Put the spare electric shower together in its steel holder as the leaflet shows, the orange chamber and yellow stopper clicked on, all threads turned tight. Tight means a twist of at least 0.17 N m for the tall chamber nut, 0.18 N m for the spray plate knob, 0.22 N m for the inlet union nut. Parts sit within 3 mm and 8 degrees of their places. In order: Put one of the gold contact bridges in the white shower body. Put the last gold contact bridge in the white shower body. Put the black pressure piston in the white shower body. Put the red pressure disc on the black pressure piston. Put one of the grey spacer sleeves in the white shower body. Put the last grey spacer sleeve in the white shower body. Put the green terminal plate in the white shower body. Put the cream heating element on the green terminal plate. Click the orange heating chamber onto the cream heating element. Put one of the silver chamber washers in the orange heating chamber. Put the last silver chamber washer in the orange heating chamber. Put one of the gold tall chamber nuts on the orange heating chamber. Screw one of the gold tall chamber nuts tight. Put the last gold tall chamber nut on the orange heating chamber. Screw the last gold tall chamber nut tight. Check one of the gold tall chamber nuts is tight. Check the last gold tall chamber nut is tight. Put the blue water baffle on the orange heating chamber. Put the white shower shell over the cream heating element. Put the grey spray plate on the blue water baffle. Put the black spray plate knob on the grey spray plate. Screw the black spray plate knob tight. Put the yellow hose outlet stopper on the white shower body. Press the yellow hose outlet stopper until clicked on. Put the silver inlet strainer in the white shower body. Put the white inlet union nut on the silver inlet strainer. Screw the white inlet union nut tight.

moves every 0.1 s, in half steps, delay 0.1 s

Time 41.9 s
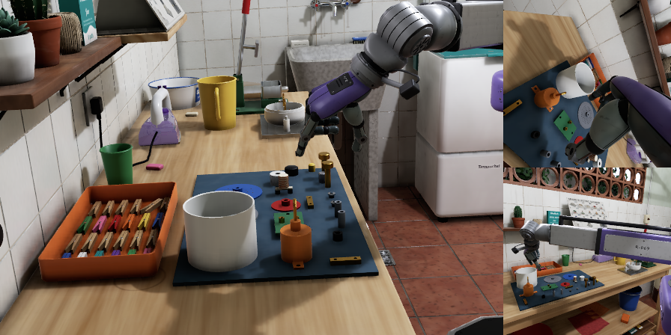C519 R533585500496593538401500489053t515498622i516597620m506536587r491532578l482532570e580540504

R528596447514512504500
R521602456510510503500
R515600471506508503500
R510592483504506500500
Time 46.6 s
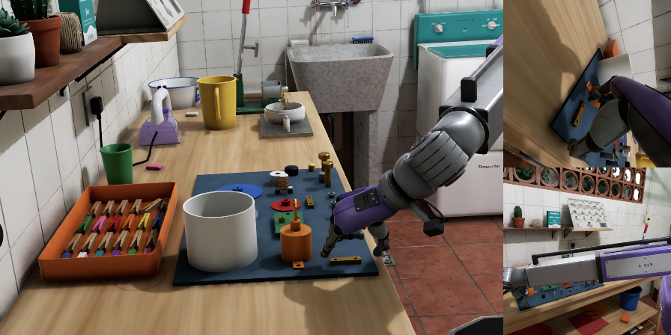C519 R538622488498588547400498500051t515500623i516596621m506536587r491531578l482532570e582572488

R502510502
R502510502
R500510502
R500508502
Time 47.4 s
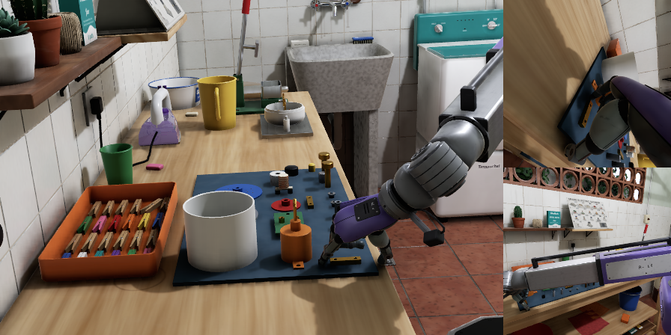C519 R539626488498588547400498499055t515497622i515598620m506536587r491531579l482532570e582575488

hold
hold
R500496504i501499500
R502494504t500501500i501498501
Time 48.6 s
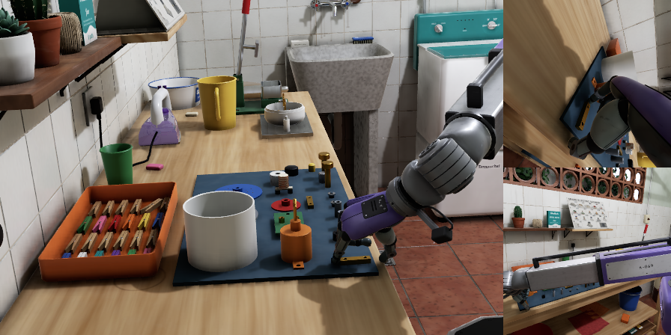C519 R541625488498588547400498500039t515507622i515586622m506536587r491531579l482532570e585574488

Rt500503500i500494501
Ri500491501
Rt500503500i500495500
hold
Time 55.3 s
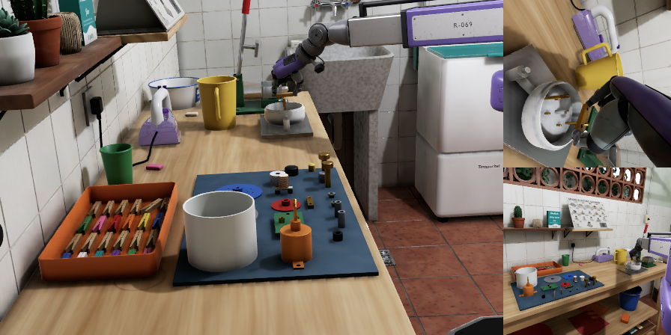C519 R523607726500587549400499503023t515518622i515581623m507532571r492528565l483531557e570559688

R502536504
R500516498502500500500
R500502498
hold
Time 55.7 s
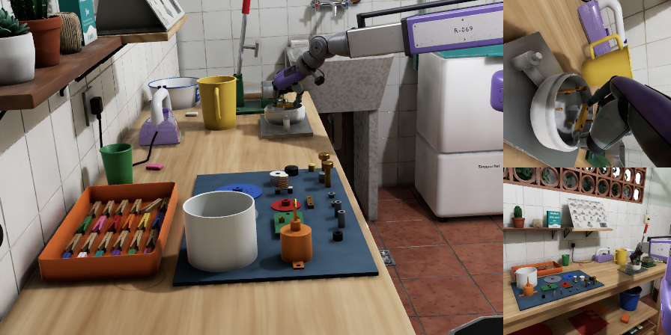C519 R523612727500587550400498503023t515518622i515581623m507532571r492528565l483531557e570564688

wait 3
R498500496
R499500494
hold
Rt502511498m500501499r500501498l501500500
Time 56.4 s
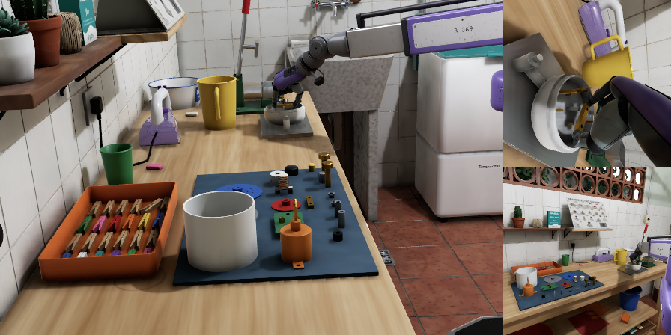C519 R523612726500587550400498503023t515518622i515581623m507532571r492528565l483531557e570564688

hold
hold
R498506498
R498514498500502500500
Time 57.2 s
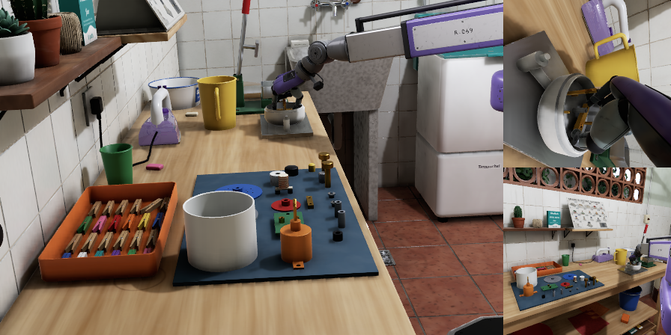C519 R522616726501587550400498504023t516518622i515581623m507533570r492528564l483531556e570567688

hold
Rt500505499i500494500r500500499
Rt501500500i500501500r500500501
Rt500499500r499500500
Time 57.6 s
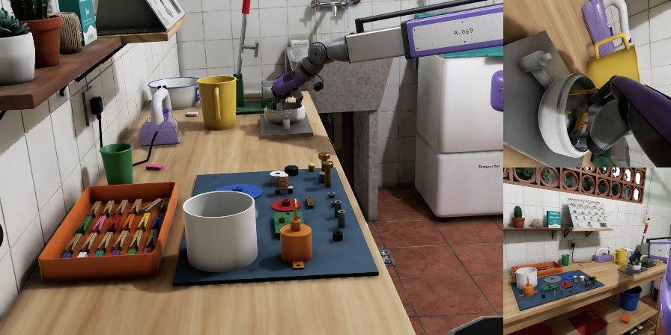C519 R522616726501587550400498504024t516517622i515581623m507533570r492528565l483531556e570567688

Rr500500499
Rt500499500i500501500r500500499
Rt500499500
Rt500498500i500501500
Rt500498500m500500502r500500501l500500502
Rt500496500m500501508r500500504l500499505
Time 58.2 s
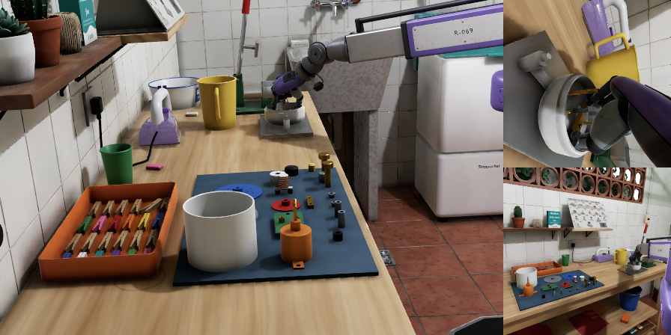C519 R522616726501587550400498504028t516515622i515583623m507533570r492528565l483531557e570567688

Rt499496500m500501511r499502509l499501507
Rt499496500m500502510l499500505
R500496500t499495500m500501503l500500503
R500482500t499495500m500501502l500501505
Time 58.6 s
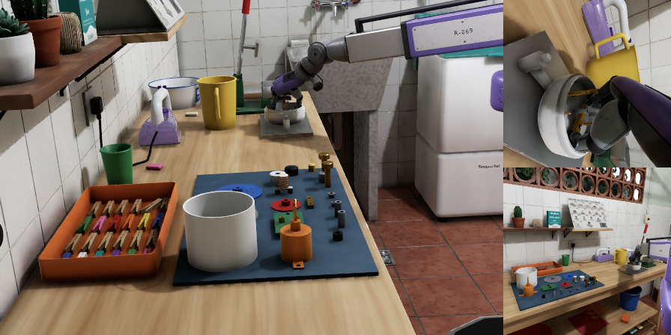C519 R522616726501587550400498504029t516514622i515584623m507534581r491530574l482531563e569567688

R498466500t499494500r500500501l500501504
R498458498
R498462498t500499500m500501503r500500501l500501502
R500474498t500501500i500501500r500501502l500501502
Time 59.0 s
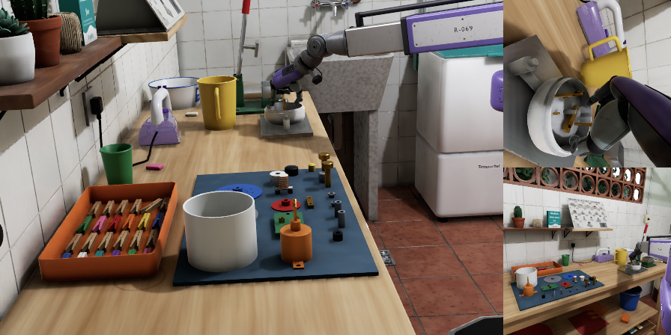C519 R522609726500587550400498504035t515509622i515584623m507535583r491530575l482532567e569561688

Rt500502500m499501503l500501502
Rm499501503l500500502
Rr500500501
Rl500500502
Rt500499500i500501500
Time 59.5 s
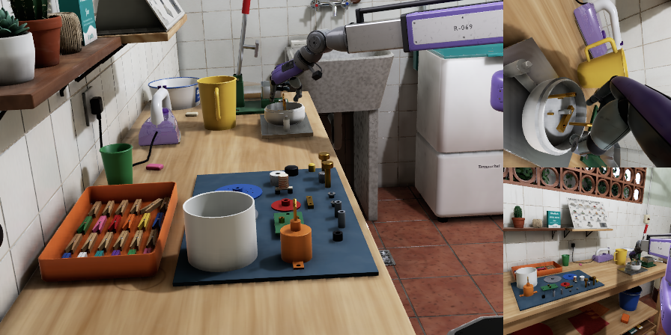C519 R522608726500587550400498504034t515511622i515585623m506536587r491531578l482532570e569560688

Rt500495501i500506499
Rt500488501i500512498
Rt500483500i500516496
Rt500484499i500513496
hold
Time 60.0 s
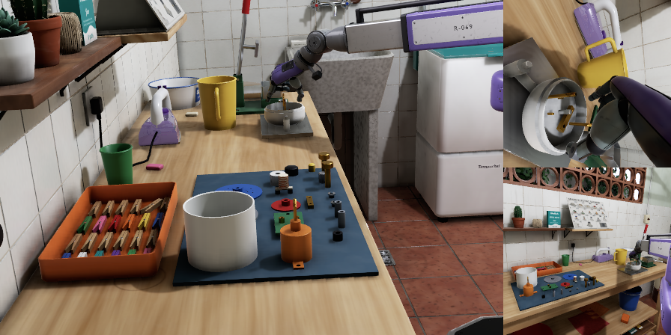C519 R522608726501587550400498504059t515494622i515601619m506536587r491531578l482532570e569560688

hold
Rt500499500
hold
R501492492498498500500t500504500i500497501
R503482476498494500500t500508500i500494502
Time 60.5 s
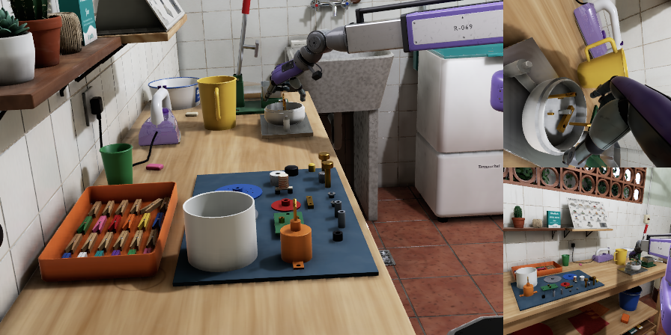C519 R522608726500587550400498504064t515491622i515603619m506536587r491531578l482532570e569560688

R503478450498486498500t500511500i500491503
R505480420496478496500t500510500i500490503
R507488398494472495500t500510495i500490497
R507494384493470493500t500509493i499491495
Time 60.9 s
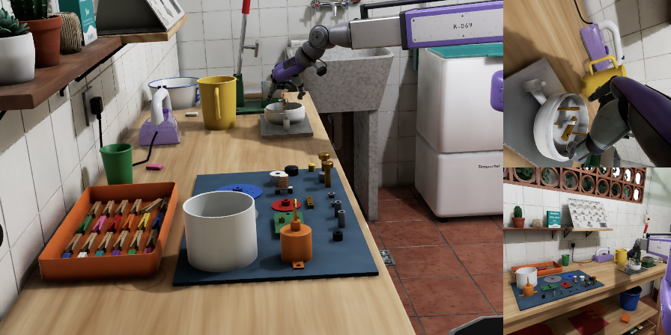C519 R522605715497588548400500493047t515502622i515593622m506536587r491531578l482532570e571557682

R507500378493468493500t500505501i500495501m500500499r500500498l501500500
R507502378493466493500t500497503i500502501m501500500r500500499l500500501
R507504380493466493500t500501496i500499494
R507506380493468493500
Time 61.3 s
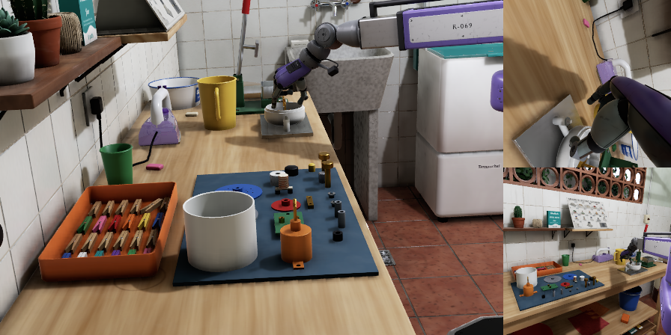C519 R523605688490590543405504469039t515507620i515587620m507536587r492531578l482532570e575555666

R507506378493468493500t500503497i500498498
R507506378493466493500t500505499i501495499m500499498r500500498l501500499
R505506378493466493500t500500498i501500499m499500500r499500500l500501501
R505506378491466493500i500501498r499500500
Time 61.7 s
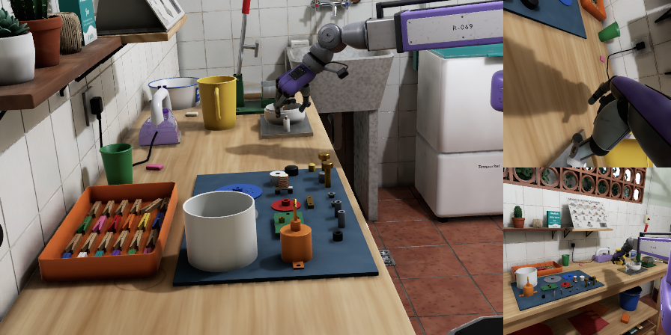C519 R523606667486592538413506451032t515512615i515583616m507536586r491531577l482532570e576554656

R507506378491468493500r500500501
R507506380491466493500
R505506380493466493500l501500500
R505506380493466493500r500500499
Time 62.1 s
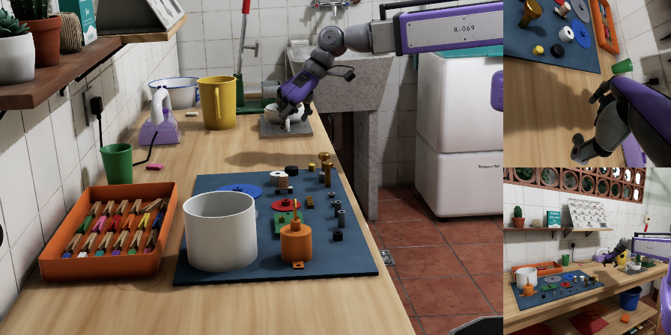C519 R524607643482594530426508433035t515510613i515585614m506536587r491531579l481533571e575554643

R505506378493468493500
R507506380491468493500
R505506378491466493500
R505506380493466493500
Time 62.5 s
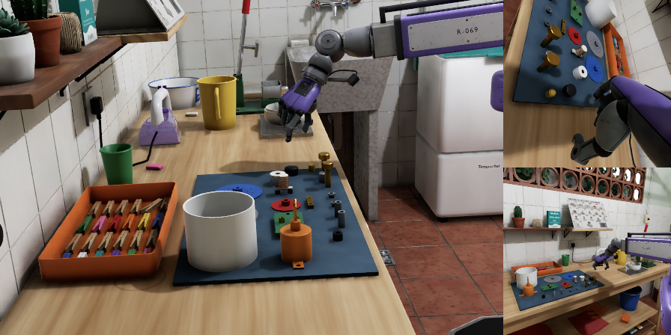C519 R525609617481596521445507417035t515510613i515585614m506536587r491532578l482532570e571555627

R505506380493466493500
R505506380493468493500
R505506380491468493500
R505506380491468493500
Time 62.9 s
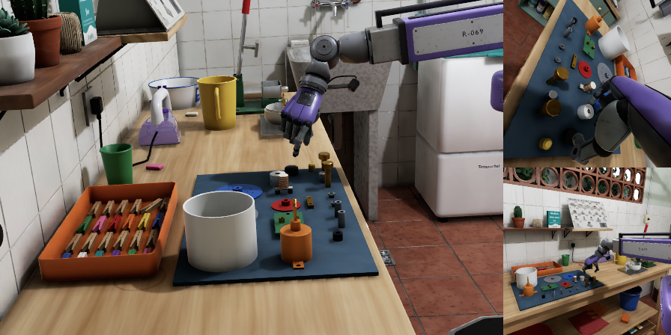C519 R526610593481597513465506406035t515510613i515585614m506536587r491532578l482532570e566556612

R505508380493466493500
R503512380493466493500
R503520384493468493500
R504528394493470493500
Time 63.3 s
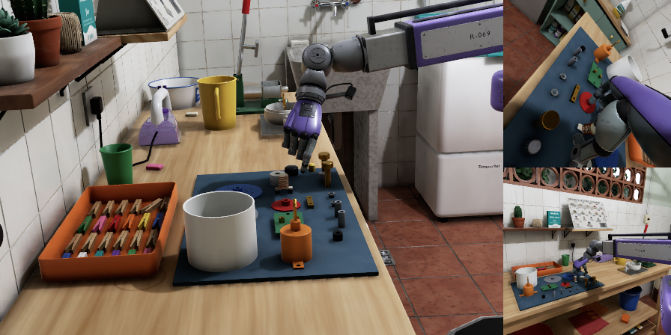C519 R526612572483598506485504401035t515510613i515585614m506536587r491532578l482532570e561557601

R503532418492478495500
R502534448494486497500
R501528474
R501514490498496500500
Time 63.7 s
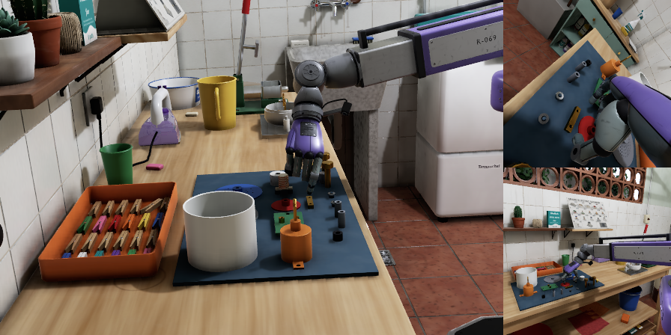C519 R526619557486599501498501400035t515510613i515585614m506536587r491532578l482532570e555565588

R502502498
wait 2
R500498502
hold
R502498504
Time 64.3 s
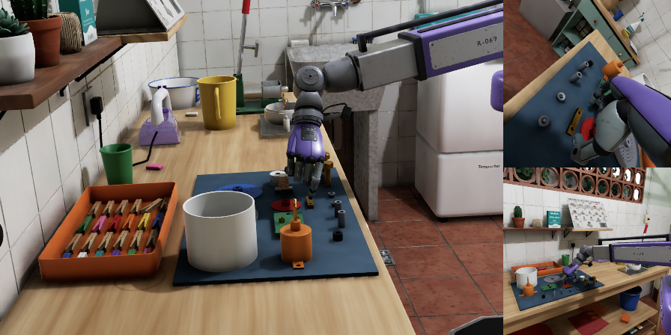C519 R526620556486599500499500400035t515510613i515585614m506536587r491532578l482532570e554565588

hold
hold
hold
R500506502
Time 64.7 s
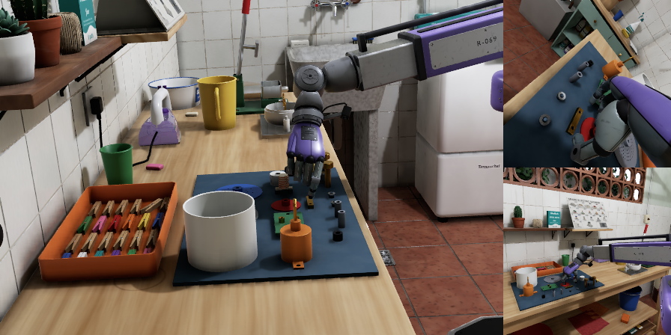C519 R527620557486599500499500400035t515510613i515585614m506536587r491532578l482532570e555565589

R500514502
R500518502500502500500
R502518502
R502518502
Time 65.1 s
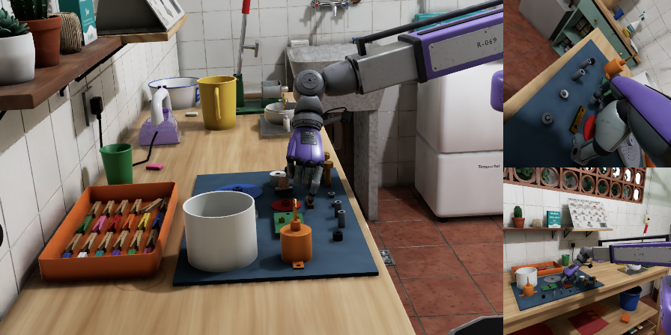C519 R526622557486599500499500400035t515510613i515585614m506536587r491532578l482532570e554567589

R502518500
R500516500
R500516500t500502497i500498497
R500516502t501505494i501495493
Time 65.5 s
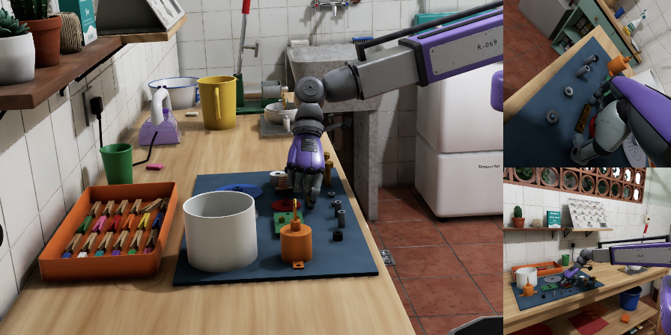C519 R526627557486599500499500400034t515511612i515585613m506536587r491532578l482532570e554571589

R502516502t501505495i501495493
Rt501505496i501494494
R502506502t500505498i501494498
Rt500501500i500498500
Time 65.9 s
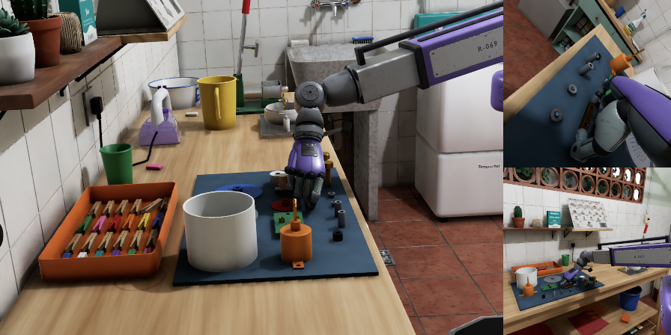C519 R527628557486599500498500400026t516517607i516580606m506536587r491532578l482532570e554573589

R500502500t500503500i500496500m501499498r500499498l501500499
Rt500504500i500494500m501498496r500499496l501499496
Ri501494499m501498496l502499496
Rm500498496r500499496l502499496
R500496502t501505499m500498496r500499496l501499496
R500486502m500499496r500499496l501499496
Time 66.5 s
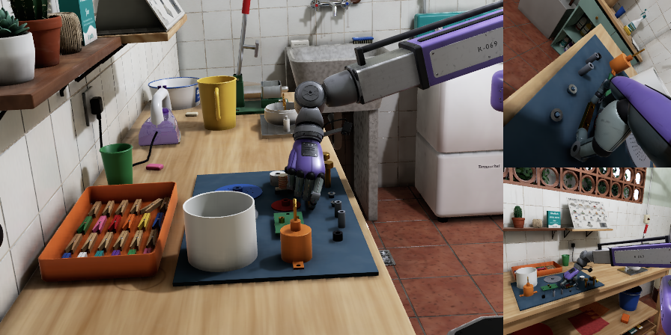C519 R527628557486599500498500400025t516517607i516580606m507534582r491530575l483531566e554573589

R500472500m500499496r500499496l501500497
R502458498500502500500m500499496r500499496l501500497
R505450489500510500500m500499496r500499496
R509446475500522500500
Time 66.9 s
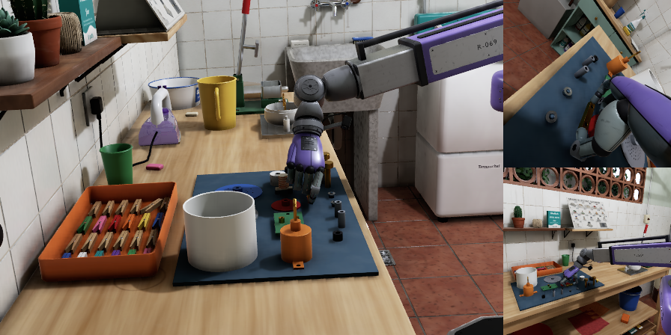C519 R527623557486599500497500400024t517517607i516580606m507532577r492529570l484530561e556567588

R514454461500534500500m500500498r500500496l500501499
R515468455502540502500
R517482454502542502500t499504499m500501498
R517490454500542502500
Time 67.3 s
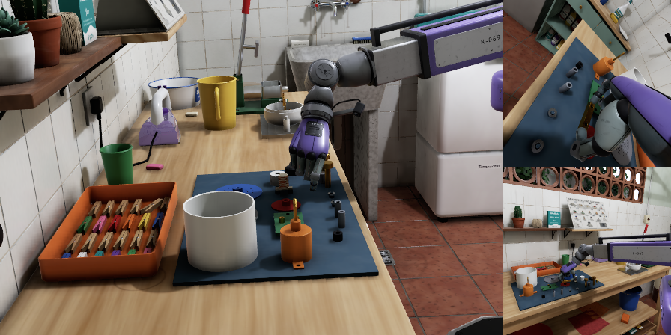C519 R529615549486599505475501403024t517517607i516580606m507532574r492529567l483531558e565561580

R517496454500540502500
R515500453500540502500
R515500453500542502500
R515500453500542502500
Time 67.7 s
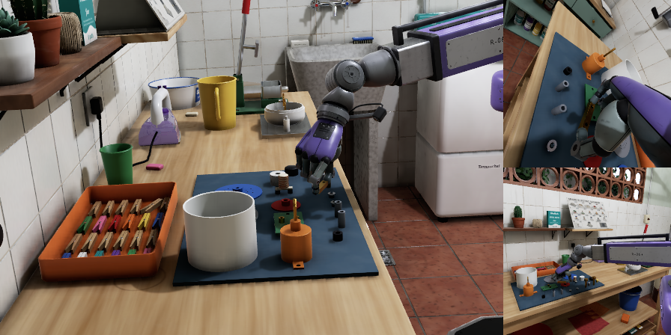C519 R532615540487599509449501414024t516517607i516580606m507533573r492529567l483531558e573560569

R517498454502542502500
R517500454502542502500
R515498453502542502500
R515500453500540502500
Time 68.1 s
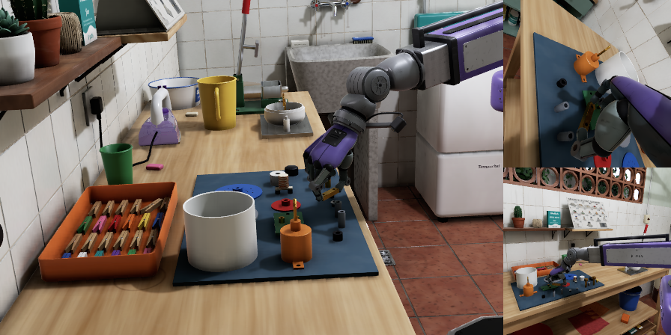C519 R535615531489599513426501432024t516517607i516580606m507533573r492529567l483531558e580561556

R515498453500542502500
R515500455500542502500
R515500455500542502500
R515502455500542500500
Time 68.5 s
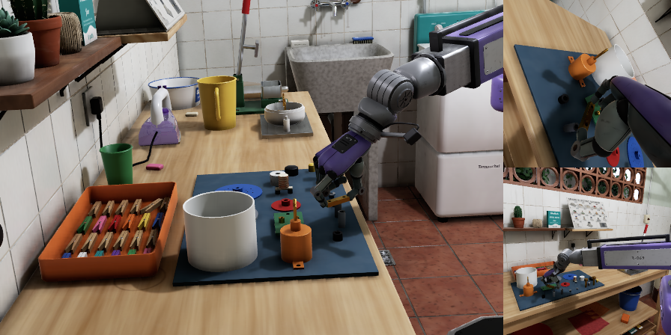C519 R537615522493598516410500456024t516517607i516580606m507533573r492529567l483531558e585561542

R515504453502542500500
R515508453502542500500
R515518455502540502500
R512532459500538502500
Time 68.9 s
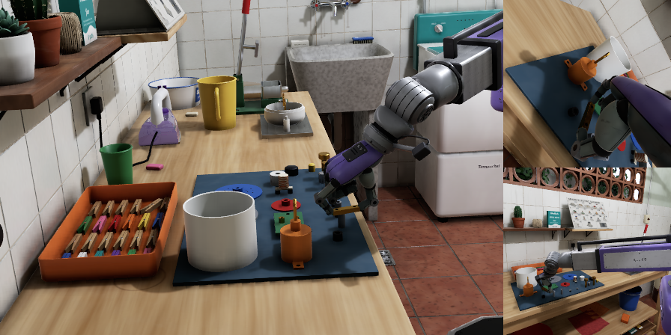C519 R540617512497598518401500483024t516517607i516580606m507533573r492529567l483531558e587563527

R509542469500530500500
R506544483500518500500
R503538494
R502528500
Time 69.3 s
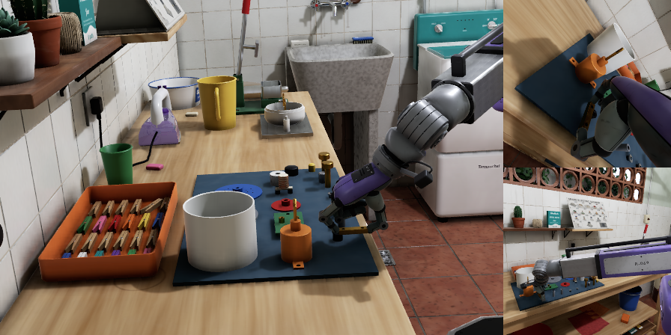C519 R542625507500598519400500501024t516517607i516580606m507533573r492529567l483531558e587571518

R500516502t501504499r500501498
R500508502
R500500502
hold
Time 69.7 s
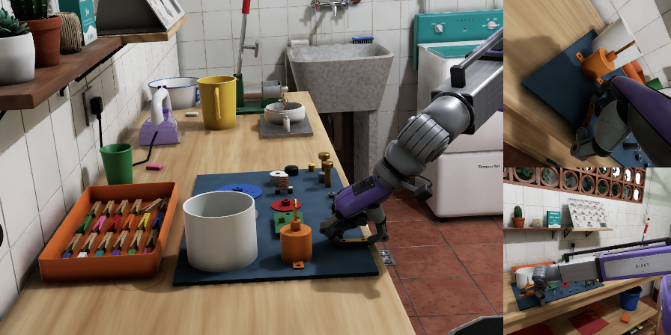C519 R542628506500598519400500501024t517517607i516580606m507533573r492530566l483531558e587573518

hold
Rt500503499i500496499
Rt500501500i500499500r500500499
Rt500499500i500500501r500499500l500499500
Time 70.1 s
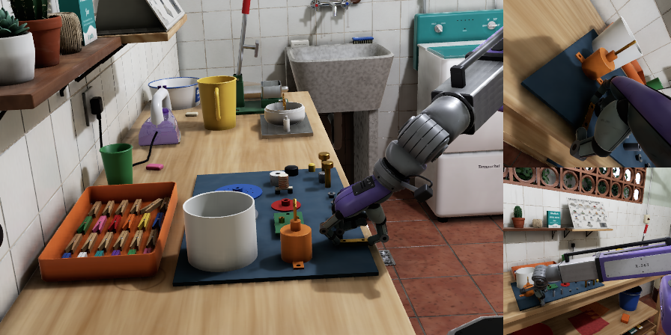C519 R542628506500598519400500500024t517517607i516580606m507533573r492530566l483531558e587573518

Ri500500501r499500500l500500499
Rt500498500i500501502r500500499l500501500
Rt499498501i499501503r500501500l500501500
Rt499497502i499502504
Rt499497502i500503504
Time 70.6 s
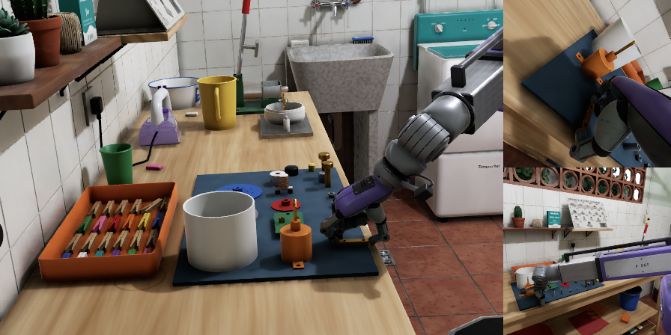C519 R542628506499598519400499500027t516515608i515581608m507533573r492530566l483532558e587572518

Rt500499501i500504504
hold
R500506504
Ri500505502
